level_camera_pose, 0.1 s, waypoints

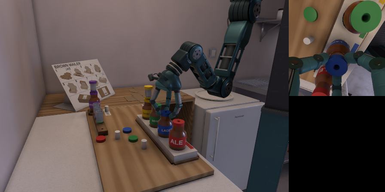R 81 263 669, -8 100 -2, 96 8 25, 34, tips 0 -24 152, 21 12 151, -24 14 152. Base. Camera 1314, 0 28 96, 100 0 0
R520566417492600498596508525034t500500500i500500500m500500500 B500500500

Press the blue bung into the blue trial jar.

R520567417492600498596508525035t500499500m499501500
